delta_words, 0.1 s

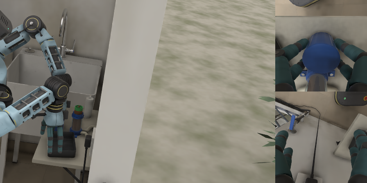R -178 867 1389, 0 100 0, -40 0 92, 112, tips 19 -66 131, 19 66 131, -19 66 131, -19 -66 131. L -209 1030 1815, 0 100 0, 0 0 100, 42, tips 19 29 130, 19 -29 131, -19 -28 131, -19 29 131. Base. Camera 1913, 7 40 91, 98 -17 0

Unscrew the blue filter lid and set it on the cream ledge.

R right 0t500500500i500500500m500500500r500500500 L right 1 ccw 1 close 15t500497500i500506499m500506499r500494499 B500500500
